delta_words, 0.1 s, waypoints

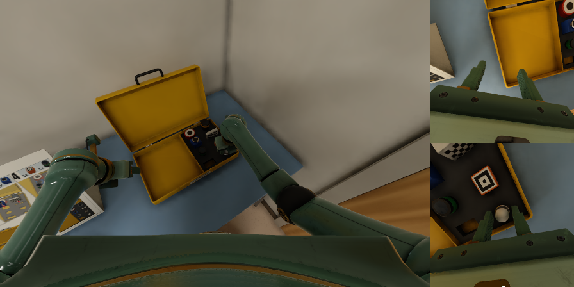R 51 626 385, -5 98 17, 95 0 30, 36. L -295 498 223, -3 92 39, 99 -2 11, 62. Base. Head 0 56. Camera 676, 0 83 56, 100 0 0

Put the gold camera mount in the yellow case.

R right 5 up 21 near 3 tipaway 0 close 1 L left 28 down 6 near 22 tipnear 1 ccw 4 B500500500 E499500
